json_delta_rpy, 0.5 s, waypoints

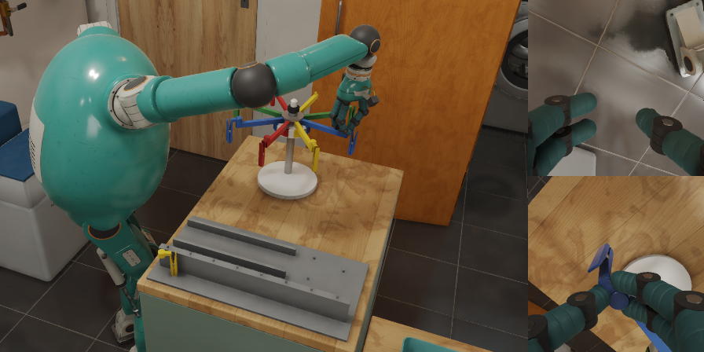R 496 -425 1128, 0 5 -100, -100 -9 0, 1, tips 0 -11 144, 12 4 145, -12 11 145. L 65 331 372, -7 -6 -100, -36 -93 9, 30, tips 0 24 146, 12 -23 147, -12 -23 147. Base. Camera -249 -1404 1829, 38 72 -58, 90 -44 5

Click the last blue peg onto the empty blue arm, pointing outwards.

{"right": {"position": {"x": -0.1, "y": -0.3, "z": 3.9}, "rotation": {"roll": -0.2, "pitch": 0.5, "yaw": 0.0}, "grip": 0.00, "thumb": {"thumb_x": 0.0, "thumb_y": 29.9, "thumb_z": -18.8}, "index": {"index_x": 0.0, "index_y": -19.9, "index_z": -10.9}, "middle": {"middle_x": 0.0, "middle_y": -25.1, "middle_z": -11.6}}, "left": {"position": {"x": 1.7, "y": -0.1, "z": 0.6}, "rotation": {"roll": 0.1, "pitch": -0.1, "yaw": 0.0}, "thumb": {"thumb_x": 0.0, "thumb_y": 0.0, "thumb_z": 0.1}, "index": {"index_x": 0.0, "index_y": 0.1, "index_z": 0.3}, "middle": {"middle_x": 0.0, "middle_y": 0.1, "middle_z": 0.3}}, "base": {"forward": 0.0, "left": -0.1, "turn_left": 0.0}}
